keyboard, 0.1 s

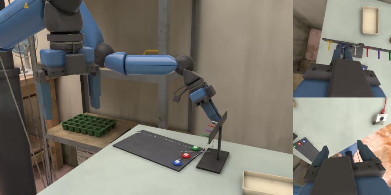R -158 175 525, 0 100 0, -79 0 -61, 94. L 245 341 880, 50 82 -26, -46 0 -89, 14. Camera 478, 0 28 96, 100 1 0

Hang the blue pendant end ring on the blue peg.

L> d1 f1 x14
